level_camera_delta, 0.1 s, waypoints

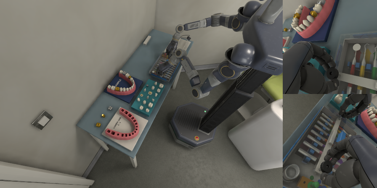R 275 952 1012, 0 100 0, -49 0 -87, 24, tips 15 28 124, 23 67 125, 6 67 125, -9 40 66, -21 39 59. L 170 952 813, 0 100 0, 98 0 19, 23, tips 15 -29 124, 24 -66 125, 7 -67 125, -10 -40 66, -21 -39 60. Base. Camera 1025, 0 84 54, 100 0 0

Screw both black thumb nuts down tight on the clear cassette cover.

R501501499499493500480t501515496i499492498m500493498r499500498l500500498 L500500500500493500483t501492498i499502500m499506498r500500498l500500498 B500500500
